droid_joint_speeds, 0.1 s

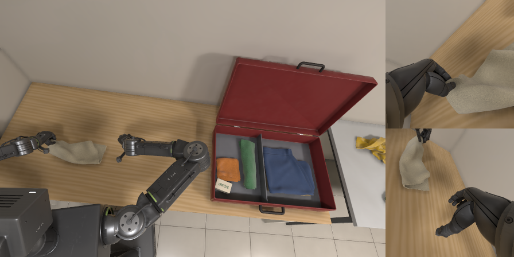R joints 92 56 -117 126 41 -45 60, 448 -139 952, 0 0 -100, 85 53 0, 66, tips 13 0 105, 18 78 105, 3 79 105, -11 80 102, -23 80 90. L joints 90 55 -124 104 37 -35 72, 534 241 893, 1 -1 -100, -98 21 -1, 0, tips 15 -38 101, 13 -51 105, 3 -48 105, -11 -44 102, -23 -45 92. Torso joints 787. Base. Camera 37 -314 1965, 43 -17 -89, -14 -98 12

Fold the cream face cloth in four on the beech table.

[0.05, -0.29, -0.05, -0.12, 0.01, 0.03, 0.12, 0.18, 0.000, 0.000, 0.000, 0.000, 0.000, 0.000, 0.000, 0.000, 0.000, 0.000, 0.000, 0.000, 0.000, 0.000, 0.000, -0.03, 0.00, -0.07, -0.18, 0.07, 0.18, -0.13, 1.00, 0.000, 0.000, 0.000, 0.000, 0.000, 0.000, 0.000, 0.000, 0.000, 0.000, 0.000, 0.000, 0.000, 0.000, 0.000, -0.002, 0.000, 0.000, 0.00]
